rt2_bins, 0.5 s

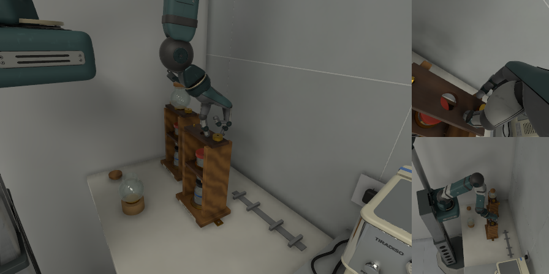R 418 -134 294, 0 0 -100, 92 -38 0, 17, tips 18 25 125, 15 70 126, 7 43 74. Base. Camera -14 -530 540, 64 65 -41, 72 -69 4

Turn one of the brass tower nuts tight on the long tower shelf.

0 107 108 128 128 129 109 207 125 126 128 128 128 128 128 128 128 128 128 128
